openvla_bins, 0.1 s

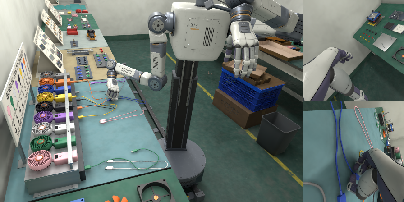R -260 -4 1456, -39 87 29, 54 47 -69, 3, tips 18 35 105, 18 62 106, 6 44 73, -10 40 65, -21 39 59. L 263 -114 747, -5 84 54, -4 -54 84, 96, tips 15 12 123, 21 -106 124, 4 -106 125, -13 -107 122, -28 -104 102. Base. Camera 791, 5 -84 -54

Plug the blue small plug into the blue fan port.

128 128 128 128 128 128 0 128 128 128 128 128 128 128 128 127 128 128 127 128 129 127 128 128 128 128 128 128 255 128 128 128 128 128 128 128 128 128 128 128 128 128 128 128 128 128 128
